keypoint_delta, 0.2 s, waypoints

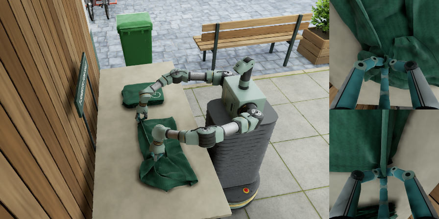R -241 1287 1377, -25 97 -4, -96 -24 16, 3, tips 0 -11 144, 8 3 142, -8 3 142. L -102 1249 973, -14 99 -2, 91 14 40, 3, tips 0 12 144, 9 -2 143, -6 -2 143. Base. Camera 2117, -2 65 76, 100 4 0

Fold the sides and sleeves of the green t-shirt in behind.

R503502500517504498492499502t500520488i475487480m525487481 L513514502523502507494500496t500478486i473512479m523512480 B500500500
